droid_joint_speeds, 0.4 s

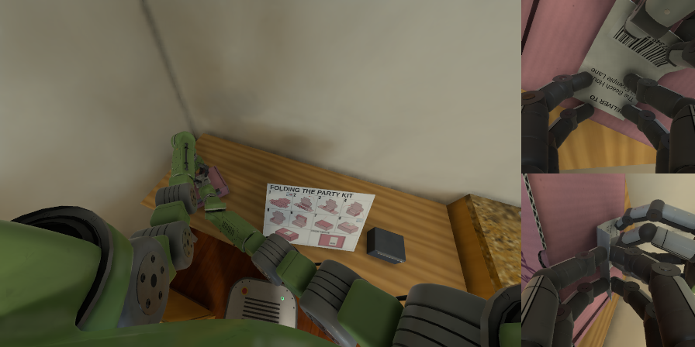R joints -57 31 8 34 -45 -23 64, 525 370 113, 68 56 -48, 36 31 88, 0, tips 18 -7 146, 18 5 146, -18 6 147, -18 -6 146. L joints 24 31 22 36 35 -109 -8, 582 419 97, -1 0 -100, -94 34 1, 29, tips 19 22 146, 18 -23 146, -18 -22 146, -18 23 146. Torso joints 818. Base. Camera 106 15 855, 59 9 -81, 16 -99 0

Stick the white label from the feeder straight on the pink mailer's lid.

[0.00, 0.03, -0.03, -0.01, -0.03, 0.00, 0.03, 0.98, 0.000, -0.019, 0.004, 0.000, 0.022, 0.005, 0.000, 0.022, 0.007, 0.000, -0.021, 0.006, 0.00, -0.01, 0.00, 0.01, 0.01, 0.00, -0.02, 0.75, 0.000, 0.000, 0.000, 0.000, 0.000, 0.000, 0.000, 0.000, 0.000, 0.000, 0.000, 0.000, 0.000, 0.000, 0.000, 0.000]
